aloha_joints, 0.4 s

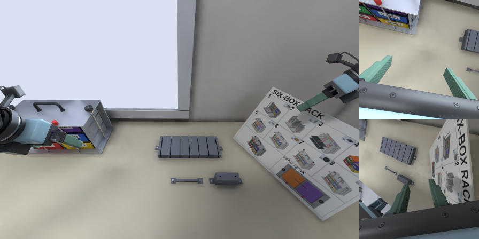R joints 113 68 -87 79 119 -85 -19, 520 -411 296, 12 51 -85, 55 -75 -38, 40. L joints 84 80 -54 136 79 -89 53, 392 344 269, 38 0 -93, -2 -100 0, 110. Torso joints 472. Base. Head 0 44. Camera 151 0 596, 72 0 -69, 0 -100 0
[1.471, 1.398, -0.945, 2.378, 1.373, -1.547, 0.924, 1.00, 1.975, 1.179, -1.519, 1.372, 2.084, -1.482, -0.340, 0.37, 0.472, 0.000, 0.000, 0.000, -0.001, 0.768]

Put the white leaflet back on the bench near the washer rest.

[1.467, 1.396, -0.948, 2.377, 1.369, -1.545, 0.924, 1.00, 1.985, 1.155, -1.502, 0.978, 2.159, -1.686, -0.544, 0.37, 0.473, 0.000, 0.000, 0.000, -0.003, 0.768]
